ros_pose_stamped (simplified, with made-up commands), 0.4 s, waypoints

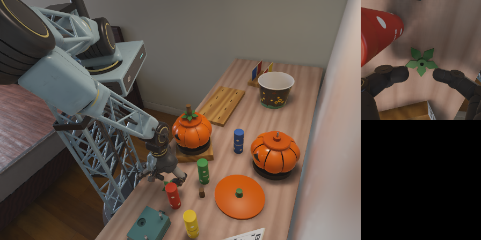R 298 -263 45, 1 0 -100, -96 29 -1, 37, tips 0 -31 157, 30 125 157, 0 29 160, -30 125 157. Base. Camera 510 -794 818, -17 75 -64, 99 10 -14
pose: {position: {x: 0.2978, y: -0.2635, z: 0.0451}, orientation: {x: -0.595, y: 0.804, z: -0.002, w: 0.006}}
gripper: {position: 0.0375}
thumb: {thumb_x: 0.0000, thumb_y: -0.0314, thumb_z: 0.1575}
index: {index_x: 0.0303, index_y: 0.1248, index_z: 0.1569}
middle: {middle_x: 0.0000, middle_y: 0.0294, middle_z: 0.1600}
ring: {ring_x: -0.0303, ring_y: 0.1245, ring_z: 0.1570}
base: {forward: 0.0000, left: 0.0000, turn_left: 0.000}

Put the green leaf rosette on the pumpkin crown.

pose: {position: {x: 0.2963, y: -0.2595, z: 0.0069}, orientation: {x: -0.593, y: 0.805, z: -0.001, w: 0.005}}
gripper: {position: 0.0371}
thumb: {thumb_x: 0.0000, thumb_y: -0.0313, thumb_z: 0.1575}
index: {index_x: 0.0303, index_y: 0.1249, index_z: 0.1572}
middle: {middle_x: 0.0000, middle_y: 0.0291, middle_z: 0.1599}
ring: {ring_x: -0.0303, ring_y: 0.1243, ring_z: 0.1574}
